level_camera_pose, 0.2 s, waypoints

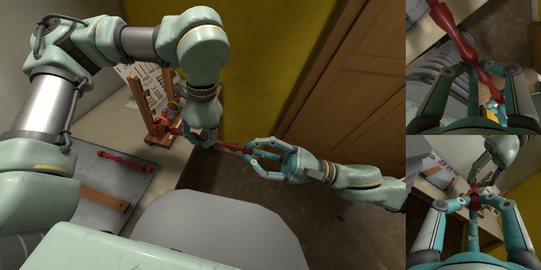R 122 315 220, -94 0 34, 33 -26 91, 19, tips 0 -15 146, 16 9 146, -16 10 146. L -2 314 256, 0 100 0, 34 0 94, 7, tips 0 22 146, 6 -3 146, -5 -2 146. Base. Head 12 48. Camera 551, 0 75 67, 100 0 0
R531579305406500534533474591019t500500500i500500500m500500500 L499579314500600500534500594007t500500500i500500500m500500500 B500500500 E500500

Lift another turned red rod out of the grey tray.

R531579305406500534533474591004t500524486i470483479m529483479 L499579314500600500534500594000t500495498i493503496m508504495 E499500
